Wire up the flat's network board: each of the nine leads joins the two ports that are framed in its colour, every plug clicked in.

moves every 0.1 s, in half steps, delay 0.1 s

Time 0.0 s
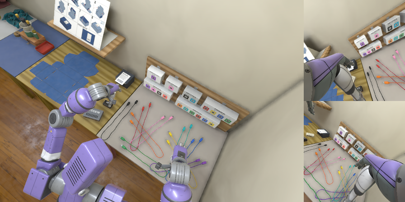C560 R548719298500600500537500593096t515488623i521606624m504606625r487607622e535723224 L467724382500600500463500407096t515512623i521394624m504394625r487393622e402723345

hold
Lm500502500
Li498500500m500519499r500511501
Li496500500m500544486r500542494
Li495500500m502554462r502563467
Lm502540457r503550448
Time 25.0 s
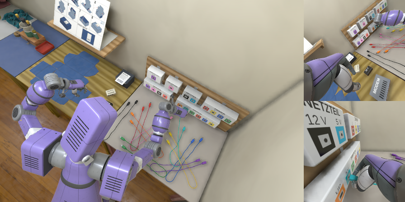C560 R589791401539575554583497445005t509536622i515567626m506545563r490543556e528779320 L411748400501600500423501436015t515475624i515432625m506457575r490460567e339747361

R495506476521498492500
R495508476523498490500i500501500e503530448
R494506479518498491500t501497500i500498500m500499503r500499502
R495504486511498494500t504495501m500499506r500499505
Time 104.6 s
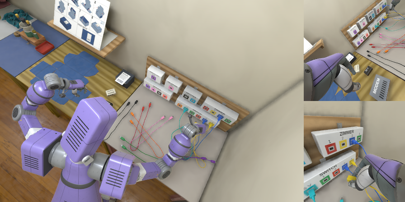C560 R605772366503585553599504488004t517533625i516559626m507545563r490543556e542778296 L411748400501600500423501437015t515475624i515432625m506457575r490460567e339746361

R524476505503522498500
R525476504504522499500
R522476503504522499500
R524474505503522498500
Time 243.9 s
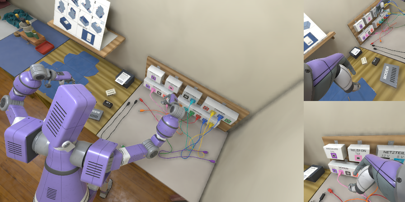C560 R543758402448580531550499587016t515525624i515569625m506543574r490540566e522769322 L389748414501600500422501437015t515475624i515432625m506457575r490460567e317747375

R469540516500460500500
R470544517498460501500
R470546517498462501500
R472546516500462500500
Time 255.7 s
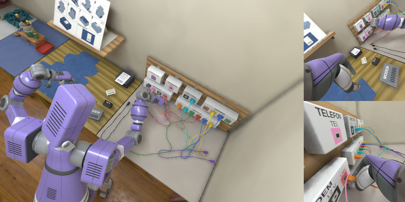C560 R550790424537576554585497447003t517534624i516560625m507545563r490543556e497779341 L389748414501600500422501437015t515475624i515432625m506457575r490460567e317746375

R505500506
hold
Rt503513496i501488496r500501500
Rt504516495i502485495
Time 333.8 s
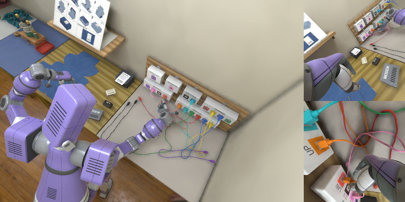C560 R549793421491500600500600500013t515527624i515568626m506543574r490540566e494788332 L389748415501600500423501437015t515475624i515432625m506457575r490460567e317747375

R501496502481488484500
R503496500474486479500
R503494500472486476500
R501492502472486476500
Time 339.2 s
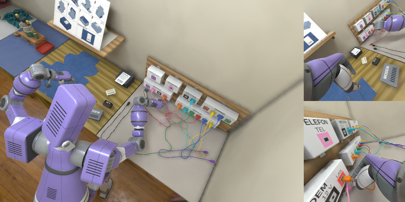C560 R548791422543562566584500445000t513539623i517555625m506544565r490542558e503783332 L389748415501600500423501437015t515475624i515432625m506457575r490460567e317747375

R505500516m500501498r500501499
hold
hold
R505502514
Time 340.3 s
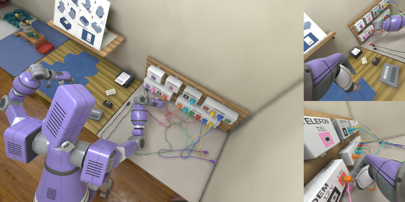C560 R548791422543562565583500445000t511539623i516555625m506545563r490543556e502782334 L389748414501600500423501437015t515475624i515432625m506457575r490460567e317747375

hold
hold
R506502521
hold
hold
R507502520
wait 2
R508502524
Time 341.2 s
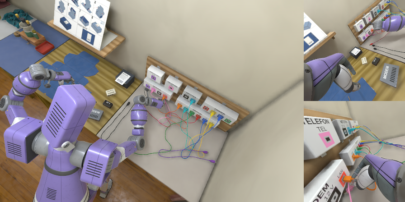C560 R548791423543562565583500445000t511540623i516555625m506545563r490543556e502782334 L389748414501600500423501437015t515475624i515432625m506457575r490460567e317747375

R509502526e506486511
R509502526e506488511
hold
hold
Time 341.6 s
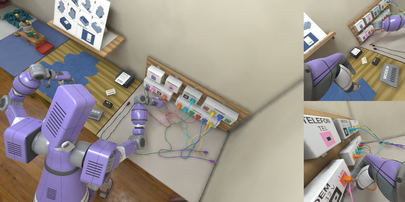C560 R549791423544562565583500444000t511540623i516555625m506545563r490543556e503781335 L389748414501600500423501437015t515475624i515432625m506457575r490460567e317747375

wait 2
R503500510
R500500503t507525489
R500500503t506516494i503482492m500500502r500499502
Rt504499499i500499498m500499507r500499505
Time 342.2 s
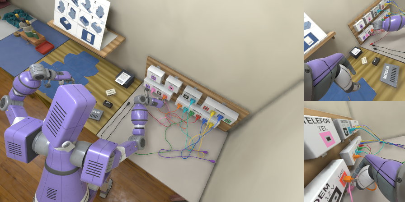C560 R549791423543562565583500445000t512539623i517555625m506545563r490543556e503782334 L389748415501600500423501437015t515475624i515432625m506457575r490460567e317747375

Rt503488501i499512500r500498509
Rt503486501i499513500m500499508r500498507
Rt502487501i499513501r500499505
R500502500t500495500i499506500
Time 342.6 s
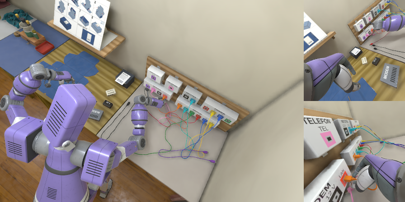C560 R549791424543562566584500446012t515528624i515567625m507543572r490540565e503782334 L389748415501600500423501437015t515475624i515432625m506457575r490460567e317747375

Rt500499500i500501500m500500502
Ri500498500
hold
R500498497
R496486485498500501500
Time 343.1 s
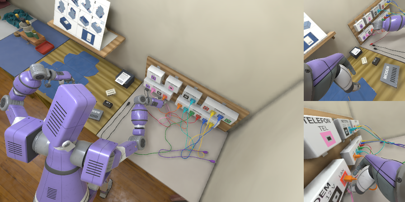C560 R549791424543562566584500446016t515525624i515569625m507543574r490540566e503782334 L389748415501600500423500437015t515475624i515432625m506457575r490460567e317747375

R495474466497502502500
R499470438489506508500
R508476414480508513500
R518494407476508515500e532498459
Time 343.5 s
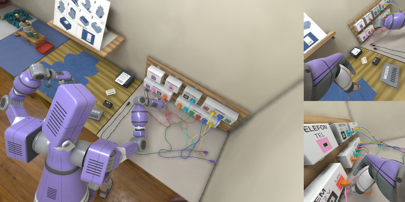C560 R548786414542567562583500444016t515525624i515568625m507543574r490540566e506783329 L389748415501600500423501437015t515475624i515432625m506457575r490460567e317747375

R526512408478510517500e531500452
R530528420481510514500
R531536434484508512500
R526536455489504508500
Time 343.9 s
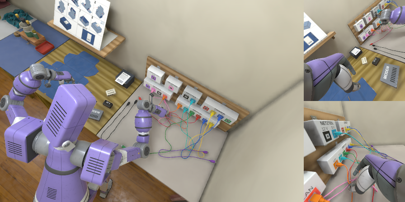C560 R553790396538579549579500439016t515525624i515568625m507543574r490540566e511783319 L389748415501600500423501437015t515475624i515432625m506457575r490460567e317747375

R521530472494502505500
R510520487
hold
R500500500
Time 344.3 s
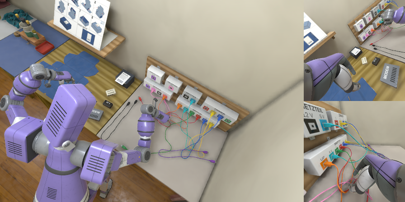C560 R557795391536582545578500438016t515525624i515568625m507543574r490540566e512784316 L389748415501600500423501437015t515475624i515432625m506457575r490460567e317747375

hold
hold
R507508500498498501500t500504500i500496500
R517516502495496504500t501506499i501494499m500501499r500500499
R525526504492490506500t500501500i500499500m500501500r501500500
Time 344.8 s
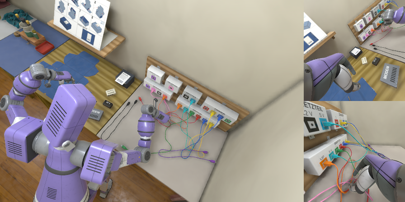C560 R558796391535582545579500438013t515527624i515566625m507543574r490540566e512784316 L389748415501600500423501437015t515475624i515432625m506457575r490460567e317747375

R529534506490486507500t500503499i500496499
R529538506490484507500t501513497i502487496m500500498r500500498
R522534506490486507500t500501500i500499500m499500500r499500500
R514526505494490505500t500508498i501493498m500500499r500500499
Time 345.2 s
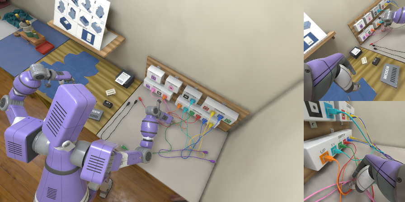C560 R563804392525588541585500447000t516536622i517557623m506544573r490540565e514783315 L389748415501600500423501437015t515475624i515432625m506457575r490460567e317747375

R508520504t499493502i498508502m500500502r500500501e506496498
R504512502m500500501
Ri499507502
hold
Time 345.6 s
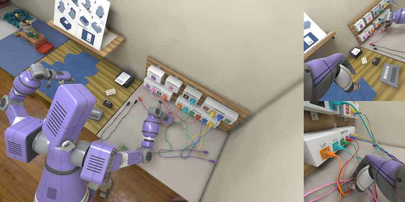C560 R565807393524588541586500449009t515530624i515564625m506544574r490540566e514782315 L389748415501600500423501437015t515475624i515432625m506457575r490460567e317747375

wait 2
Rt500505500i500496500
hold
Rt500505500i500495500
Rt500504500i500495500
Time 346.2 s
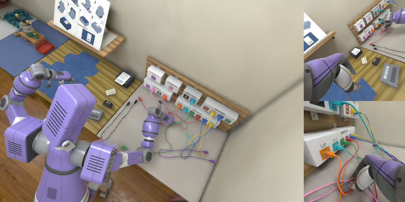C560 R565807393524588541586500449004t515533624i516561625m506544574r490540566e514782315 L389748415501600500423501437015t515475624i515432625m506457575r490460567e317747375

Rt500504500i501495500
Rt500504500i501495500
Rt500504500i501495500
Rt500504500i501495500
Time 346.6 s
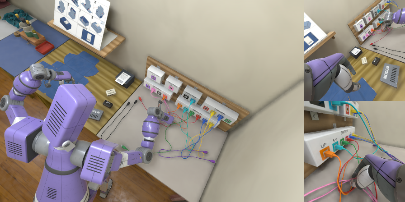C560 R564807393524588541586500449000t515538624i516556626m506544574r490540566e514782315 L389748415501600500423501437015t515475624i515432625m506457575r490460567e317747375

Rt500505500i501494499
Rt500507500i501494499
Rt500508499i501493498
Ri500497499
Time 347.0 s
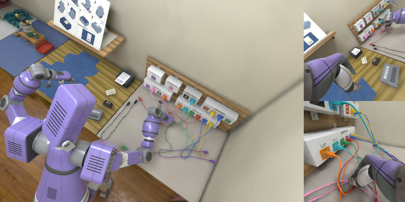C560 R564807393524588541586500449000t515539626i517554626m506544574r490540566e514782315 L389748415501600500423501437015t515475624i515432625m506457575r490460567e317747375

Rt500508497i501492497
Rt500512496i501487496m500500497r500500498
Rt501516494i502484494r500500497
Rm500500497r500500497
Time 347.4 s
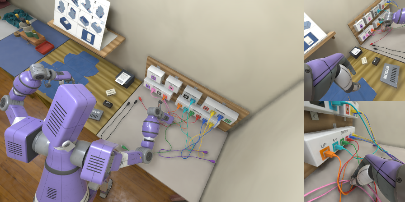C560 R564807393524588541586500449000t515539626i516553626m506544573r490540565e514782315 L389748415501600500423501437015t515475624i515432625m506457575r490460567e317747375

Rm500500497r500500497
Rm500500497r500500497
Rm500500497
Rm500500497r500501497
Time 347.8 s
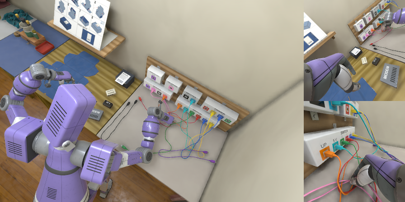C560 R564807393524588541586500449000t515540625i516554626m506544569r490541561e514782315 L389748415501600500423501437015t515475624i515432625m506457575r490460567e317747375

Rm500500497
Rm500500497r500501497
R499498496m500500497
R496494488500498500500r500501498
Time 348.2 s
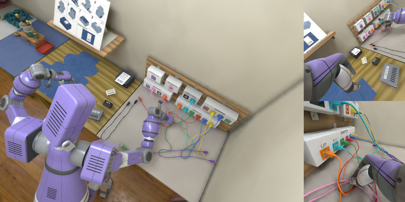C560 R564807393524588541586500449000t515540625i516554626m506544565r490542558e514782315 L389748415501600500423501437015t515475624i515432625m506457575r490460567e317747375

R489490476500496500500m500501498
R485488466502494499500r500501499
R480488460502492499500
R476488458502492499500
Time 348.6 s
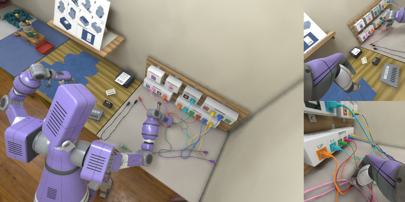C560 R562805387523588542587500451000t515540625i516554626m506545563r490543556e515784307 L389748415501600500423501437015t515475624i515432625m506457575r490460567e317747375

R473490460502494499500
R472494463502494499500
R474498465500494500500e502500456
R475498466500496500500e502498459
